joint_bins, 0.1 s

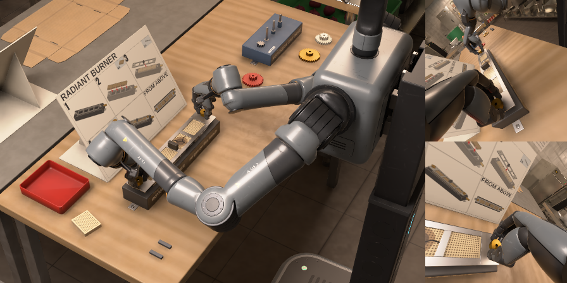R joints 22 13 -48 103 -13 -102 79, 520 -46 904, 0 -1 -100, 87 -49 1, 18, tips 17 28 123, 25 62 124, 6 63 125, -13 40 61. L joints 26 54 -20 89 94 -86 -72, 537 294 904, 0 0 -100, 4 100 0, 19, tips 16 -27 123, 25 -62 125, 6 -62 124, -13 -40 61. Torso joints 707. Camera -265 1338 2277, 35 -64 -69, -88 -48 0

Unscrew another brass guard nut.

126 142 129 139 145 148 100 8 128 128 128 128 128 128 128 128 128 128 128 127 112 132 134 146 114 151 166 9 128 127 127 128 129 127 128 129 127 128 128 128 128
